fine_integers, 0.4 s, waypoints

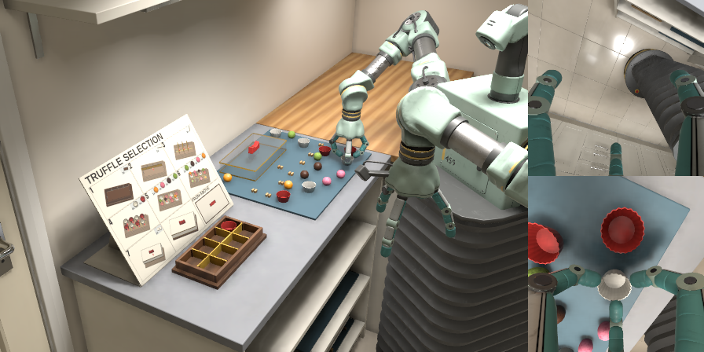R 79 -537 875, 0 0 -100, -46 89 0, 39, tips 0 -29 133, 24 14 133, -24 14 133. L 409 192 1158, 0 0 -100, 0 -100 0, 142, tips 0 82 147, 71 -41 147, -71 -41 147. Base. Camera 1008 903 1786, -35 -79 -50, -92 40 0
7872,-53687,87541,7420,-30504,34,3950,0,-2862,13311,2371,1364,13282,-2357,1372,13298,40923,19239,115809,-31413,-8,29,14210,0,8201,14657,7109,-4105,14653,-7109,-4104,14653,0,0,0

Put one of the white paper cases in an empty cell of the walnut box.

7855,-53615,87555,7413,-30504,27,1902,0,-2478,13138,1937,1042,13123,-1839,1065,13144,40919,19233,115806,-31419,-7,11,14210,0,8202,14656,7109,-4105,14652,-7109,-4104,14653,10,10,3
